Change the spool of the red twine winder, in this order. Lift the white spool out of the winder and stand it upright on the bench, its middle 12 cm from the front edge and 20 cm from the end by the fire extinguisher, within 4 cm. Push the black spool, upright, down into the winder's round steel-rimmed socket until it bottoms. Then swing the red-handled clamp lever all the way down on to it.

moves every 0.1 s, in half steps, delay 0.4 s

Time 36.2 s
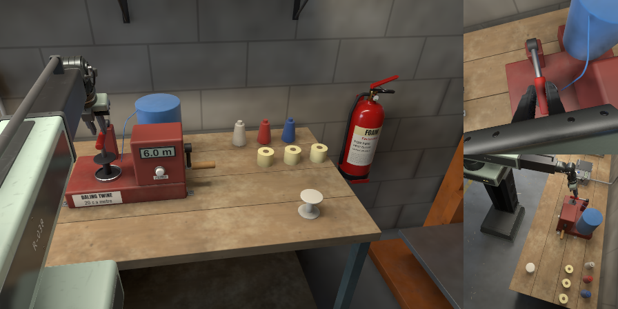C533 R392635491493589544599500516035e402575440

R509500440500500500508
R507502459
R506502471
hold
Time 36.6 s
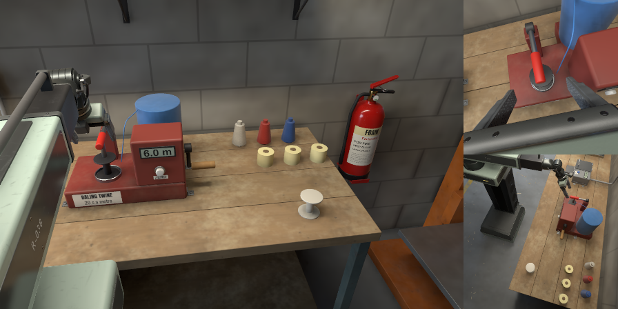C533 R395632473492586551599500516095e406575417

R500500496
hold
R500500500
hold
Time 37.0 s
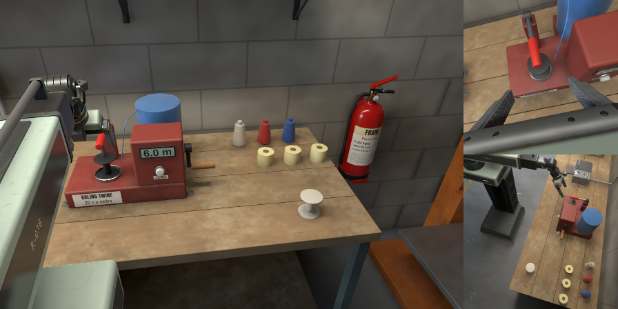C533 R396632464492586551599500516103e408575407

hold
hold
hold
hold
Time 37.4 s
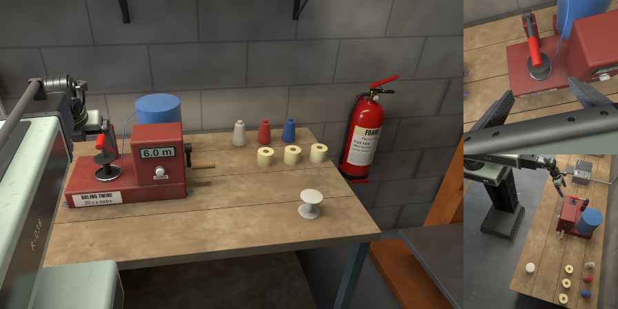C533 R396633464492586551599500516103e408575406

hold
hold
hold
hold
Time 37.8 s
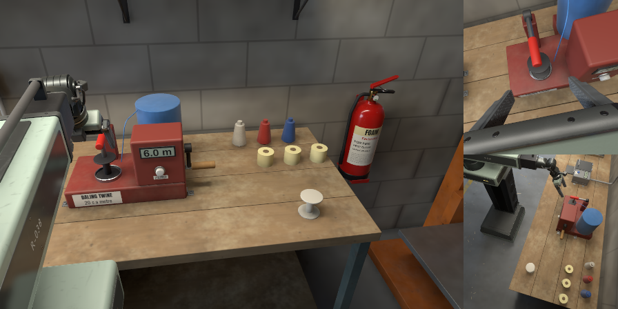C533 R396633464492586551599500516103e408575406

done
